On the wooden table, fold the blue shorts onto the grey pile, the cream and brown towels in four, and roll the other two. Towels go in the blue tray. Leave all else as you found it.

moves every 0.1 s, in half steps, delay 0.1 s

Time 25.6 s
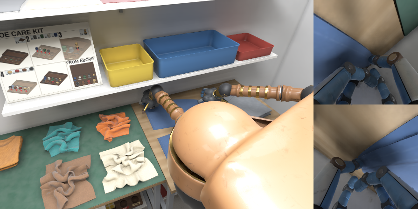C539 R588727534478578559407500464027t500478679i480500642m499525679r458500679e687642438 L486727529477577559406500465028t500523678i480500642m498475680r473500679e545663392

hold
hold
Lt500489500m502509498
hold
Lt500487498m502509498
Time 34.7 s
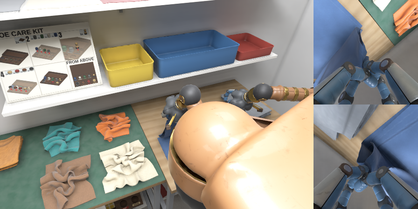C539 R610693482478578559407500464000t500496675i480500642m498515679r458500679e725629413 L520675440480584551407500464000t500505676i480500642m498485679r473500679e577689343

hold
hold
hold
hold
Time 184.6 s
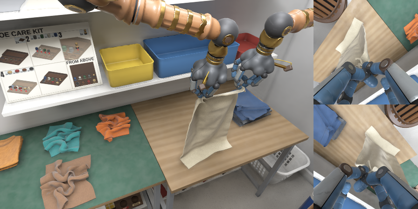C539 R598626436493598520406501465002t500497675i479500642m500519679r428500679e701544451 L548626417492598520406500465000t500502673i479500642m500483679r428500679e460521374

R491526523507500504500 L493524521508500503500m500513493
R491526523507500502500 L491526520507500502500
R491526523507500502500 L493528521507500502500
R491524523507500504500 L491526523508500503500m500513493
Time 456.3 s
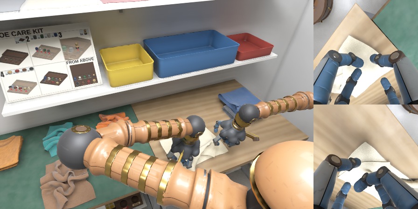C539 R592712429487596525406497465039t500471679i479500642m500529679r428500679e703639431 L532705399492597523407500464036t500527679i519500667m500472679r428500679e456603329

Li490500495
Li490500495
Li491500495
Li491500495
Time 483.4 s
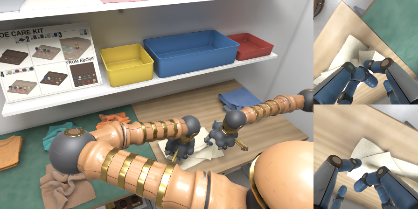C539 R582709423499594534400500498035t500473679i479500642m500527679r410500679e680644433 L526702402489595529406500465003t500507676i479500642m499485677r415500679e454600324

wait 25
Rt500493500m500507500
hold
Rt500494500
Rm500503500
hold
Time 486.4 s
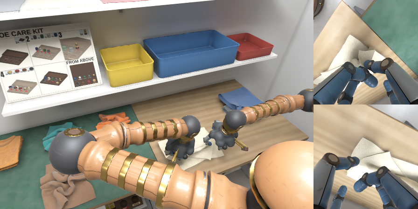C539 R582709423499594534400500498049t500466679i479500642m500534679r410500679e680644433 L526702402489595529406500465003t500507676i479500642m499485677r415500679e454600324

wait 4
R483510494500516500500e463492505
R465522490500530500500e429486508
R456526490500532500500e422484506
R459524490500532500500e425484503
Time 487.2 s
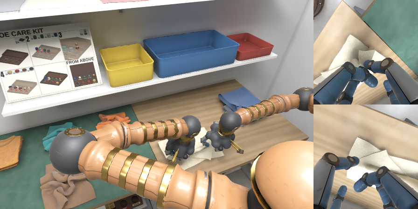C539 R578711422503594534401500510049t500465679i479500642m500534679r410500679e673643434 L526702402489595529406500465003t500507676i479500642m499485677r415500679e454600324

R461522488500532500500e428484501
R463524488500530500500e435488496
R477534494501518501500e460502494
R494542497e490516493
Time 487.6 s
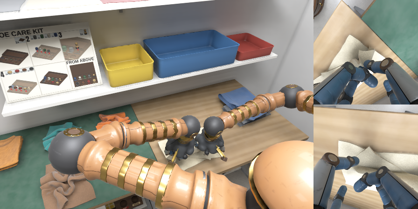C539 R569717419513594532406501534049t500465679i479500642m500534679r410500679e656639434 L526702402489595529406500465003t500507676i479500642m499485677r415500679e454600324

R504528499e504514496
R504508499
R503500497499500501500
hold
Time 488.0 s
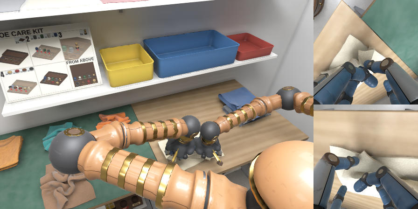C539 R568723419513594533407500537049t500465679i479500642m500534679r410500679e655642433 L526702402489595529406500465003t500507676i479500642m499485677r415500679e454600324

hold
R503506500
R503514500
R501512499
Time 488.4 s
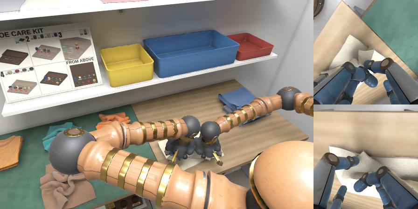C539 R568724419512594532407500537049t500465679i479500642m500534679r410500679e655642433 L526702402489595529406500465003t500507676i479500642m499485677r415500679e454600324

hold
R506506500
hold
hold
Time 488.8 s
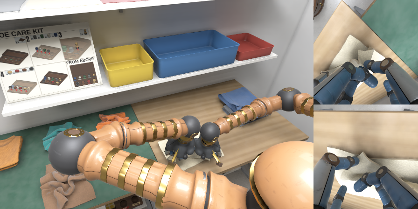C539 R567725419512594532407499537048t500465679i479500642m498533678r410500679e655643433 L526702401489595529406500465003t500507676i479500642m500485677r415500679e454600324

R504506499
R504510499
R504512501
hold
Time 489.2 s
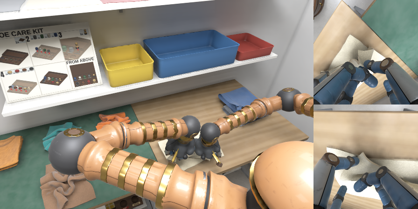C539 R567725419511594532407499537047t500465679i479500642m498532677r410500679e655643433 L526702402489595529406500465003t500507676i479500642m500485677r415500679e454600324

hold
R506510500
R506512500
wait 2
Rt500510500m502493501
hold
Rm502493501
hold
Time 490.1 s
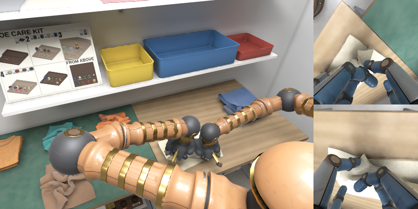C539 R567726419511594532407499536036t500472679i479500642m497528677r410500679e655643433 L526702401489595529406500465003t500507676i479500642m500485677r415500679e454600324

Rm503498502
hold
hold
R508512500
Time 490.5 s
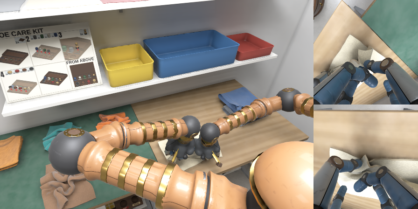C539 R567726419511594532407499536030t500475679i479500642m496525677r410500679e655643433 L526702402489595529406500465003t500507676i479500642m500485677r415500679e454600324

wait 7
Rt500510501m504493500
Rt500512499m504492499
Rt500515497m504492499
Rt500519492m503491498
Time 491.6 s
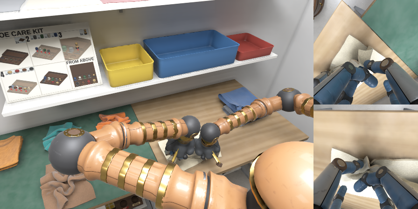C539 R567725419511594532407499536018t500482679i479500642m497520677r410500679e656643433 L526702402489595529406500465003t500507676i479500642m500485678r415500679e454600324

Rt500519490m503491497
Rm503490497
hold
hold
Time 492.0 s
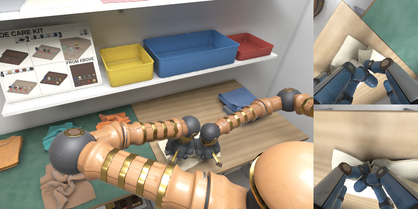C539 R567726419511594532407499537002t500495675i479500642m496517677r410500679e655643433 L526702402489595529406500465003t500507676i479500642m500484678r415500679e454600324

Rm504489496
hold
Rm504489495
hold
R508510500m504489495
R513494502
R518478504
R521468507e513478510
R520464506m503488495
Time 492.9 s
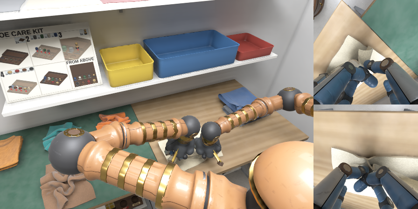C539 R569723420512594532407499536000t500497674i479500642m497517677r410500679e657642433 L526703402490595529406500465003t500507676i479500642m500485677r415500679e454600324

R511476500
R504490499m502487494
Rm502486493
hold
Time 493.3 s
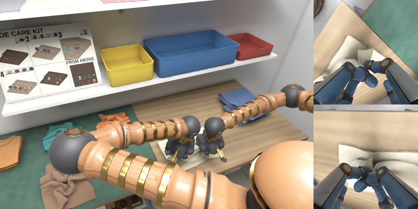C539 R571718420512594532407500537000t500498673i479500642m499517679r410500679e659639435 L526702402489595529406500465003t500507676i479500642m500485677r415500679e454600324

hold
R510488504500490500500m501485492 L506496506
R515478510497478500500 L508494511
R515474513497474500500 L510492513e505492517
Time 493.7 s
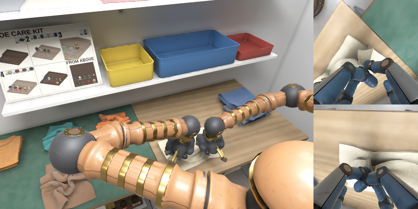C539 R572717421512594532406500534000t500499672i479500642m499517679r410500679e660638435 L526702402489595529406500465003t500507676i479500642m500485677r415500679e454600325

R514474511499476501500 L510492513
R515474513499476501500 L508492514
R515474510497476500500 L510494513
R514474511497476500500 L510494513
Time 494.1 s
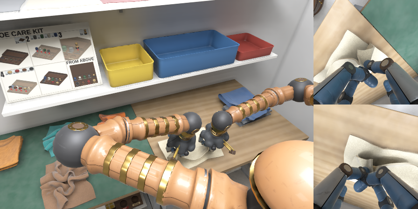C539 R574712424505595532401500514000t500499672i479500642m499517679r410500679e667632438 L527701405489595529406500465003t500507676i479500642m500485677r415500679e455599328

R514476511499476501500 L510494513
R514478514499476501500e532468507 L508494511
R510482516499476501500 L510494510
R508484517500476500500 L511494509
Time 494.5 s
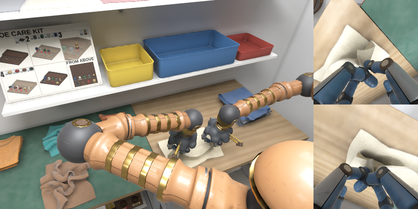C539 R577707427499595531400500495000t500499672i479500642m499517679r410500679e675626440 L529700409489595529406500465003t500507676i479500642m500485677r415500679e456599331

R508484517500476500500 L511494509
R508484517500478500500 L510494510
R510486513500480500500 L510498507
R510502502500486500500 L509510494
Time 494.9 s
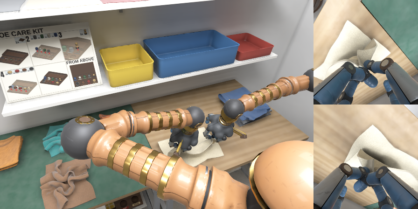C539 R578703431493595530403500477000t500499672i479500642m499517679r410500679e681620440 L531699411489595529406500465003t500506676i479500642m500485677r415500679e458599334

R510516487 L509522480
R509524480 L509528475
R509524480 L510530473
R509524480 L510530473e499520499
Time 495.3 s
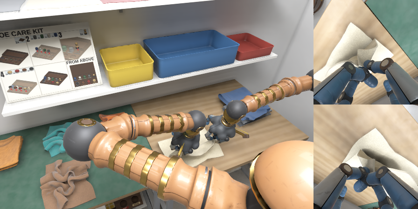C539 R580706430491595530404500471000t500499672i479500642m499517679r410500679e683621440 L533703408489595529406500465003t500506676i479500642m500485677r415500679e458602334

R509524480 L510530476
R512524480e500512497 L510530476
R510524482e500512497 L510528476
R509524483e501518496 L509528477
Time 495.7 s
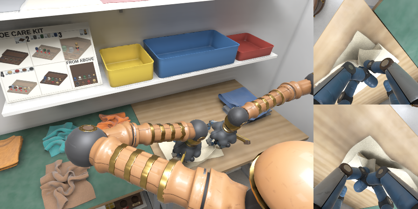C539 R582712425491595530404500471000t500499672i479500642m499517679r410500679e684625439 L534710403489595529406500465003t500506676i479500642m500485677r415500679e458607333

R506524486e501518496 L507528479
R506524489e500514497 L507528482
R506524489 L506528483
R506524489 L506528483
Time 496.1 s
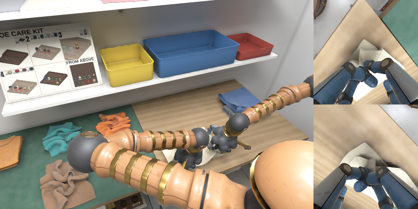C539 R583718422491595530404500471000t500499672i479500642m499517679r410500679e684628438 L536717399489595529406500465003t500506676i479500642m500485677r415500679e458613333

R506522489 L504526482
R506514492 L503514489
hold
L503500497
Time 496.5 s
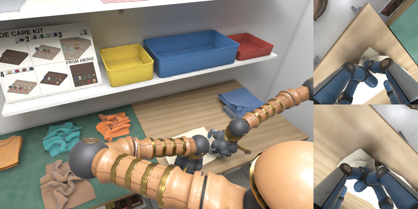C539 R584722421491595530404500471000t500499672i479500642m499517679r410500679e683632438 L536722396489595529406500465002t500506676i479500642m500485678r415500679e458617331

hold
hold
hold
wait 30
R504504499 L503502494
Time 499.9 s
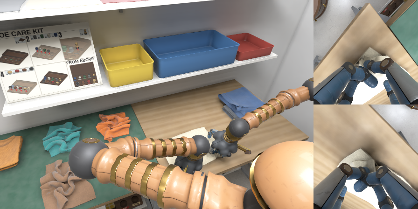C539 R584722421491595530404500471000t500499672i479500642m499517679r410500679e684632438 L537723395489595529406500465002t500506676i479500642m500485678r415500679e458617331

R507508499 L503506489
R510508499 L504508487
R510508499 L503508489
R506506497
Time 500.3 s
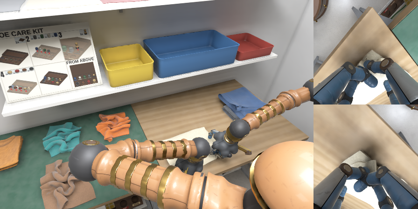C539 R585724421491595530404500471000t500499672i479500642m499517679r410500679e685632437 L537724393489595529406500465002t500506676i479500642m500485678r415500679e458619331

hold
L501500499
R501498499
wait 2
Lt500509500m500496501
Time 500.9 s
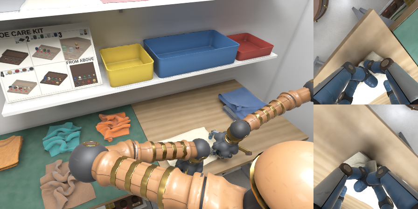C539 R585725421491595530404500471000t500499672i479500642m499517679r410500679e685633437 L537725393489595529406500465002t500506676i479500642m500484678r415500679e458619330

hold
Lt500509500
Lt500510500
Lt500512501
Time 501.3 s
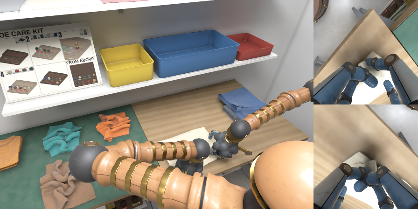C539 R585725421491595530404500471000t500499672i479500642m499517679r410500679e685633437 L537725393489595529406500465015t500516676i479500642m500481678r415500679e458619330

Lt500514502
Lt500516503
hold
hold
